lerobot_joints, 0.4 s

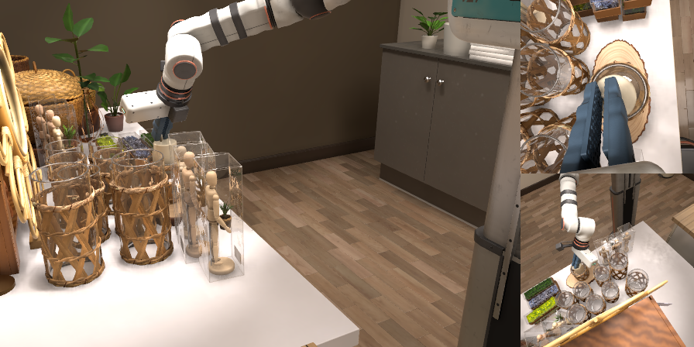R joints -8 70 60 -137 55 66, 324 -631 971, 9 -56 -82, -98 -17 1, 7. Torso joints 933. Camera 616 396 1290, -43 -83 -37, -89 46 -1
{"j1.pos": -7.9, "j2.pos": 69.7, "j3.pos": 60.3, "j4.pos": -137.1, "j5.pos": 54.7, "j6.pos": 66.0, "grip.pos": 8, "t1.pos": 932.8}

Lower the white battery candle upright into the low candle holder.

{"j1.pos": -0.4, "j2.pos": 59.9, "j3.pos": 50.8, "j4.pos": -145.9, "j5.pos": 49.6, "j6.pos": 61.0, "grip.pos": 0, "t1.pos": 932.9}
